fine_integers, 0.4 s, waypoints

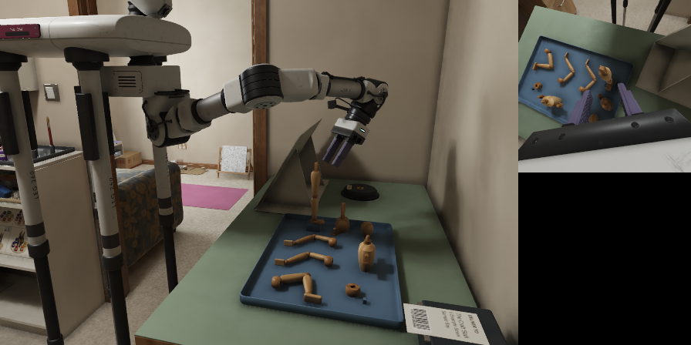R 711 64 212, -45 -31 -84, -53 85 -3, 47. Base. Camera 786 -991 477, -25 93 -28, 96 26 -1
71102,6414,21207,7030,-24910,2474,4700,0,0,0

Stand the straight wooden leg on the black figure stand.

70470,7686,19072,9233,-22500,3552,4700,-10,-2,0
